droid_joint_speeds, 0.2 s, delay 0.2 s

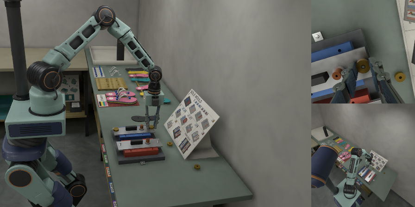R joints -35 49 -31 101 36 41 76, 526 98 816, 0 -1 -100, 100 -3 0, 26. Torso joints 352. Base. Camera 137 -1208 1559, 27 87 -41, 96 -26 8

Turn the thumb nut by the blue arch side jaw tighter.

[0.00, 0.00, 0.00, 0.00, 0.00, 0.00, 0.00, 0.70, 0.000, 0.000, 0.000, 0.00]
